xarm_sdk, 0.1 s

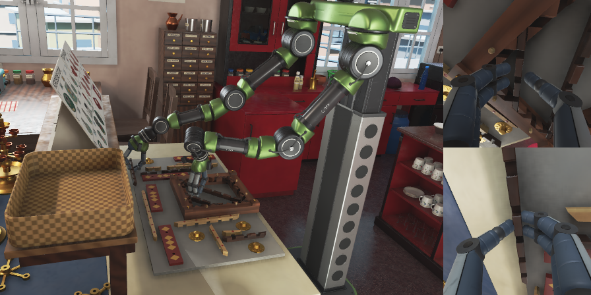R 802 -279 43, 26 0 -97, -97 2 -26, 6, tips 0 -11 144, 12 12 146, -12 13 146. L 583 45 74, 9 8 -99, -72 -68 -12, 19, tips 0 19 146, 12 -17 146, -12 -18 147. Base. Camera 961 1331 808, -31 -87 -37, -95 31 8
right.set_servo_cartesian([802.0, -278.8, 42.8, -165.0, 0.1, -91.3])
right.set_gripper_position(43)
right.move_thumb(0.0, -11.0, 143.8)
right.move_index(11.5, 12.4, 146.3)
right.move_middle(-11.5, 12.8, 146.4)
left.set_servo_cartesian([583.0, 45.2, 74.0, -173.2, 0.0, -46.5])
left.set_gripper_position(130)
left.move_thumb(0.0, 18.8, 145.8)
left.move_index(11.5, -17.5, 146.1)
left.move_middle(-11.5, -17.7, 147.0)
base.move(0.0, 0.0, 0.0)

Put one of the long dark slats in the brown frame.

right.set_servo_cartesian([798.7, -275.3, 48.1, -165.2, -0.1, -91.0])
right.set_gripper_position(0)
right.move_thumb(0.0, 4.3, 136.6)
right.move_index(11.5, -1.8, 140.7)
right.move_middle(-11.5, -1.6, 140.6)
left.set_servo_cartesian([582.7, 46.4, 77.2, -172.3, -1.6, -47.0])
left.set_gripper_position(129)
left.move_thumb(0.0, 18.7, 145.8)
left.move_index(11.5, -17.6, 146.0)
left.move_middle(-11.5, -17.5, 147.0)
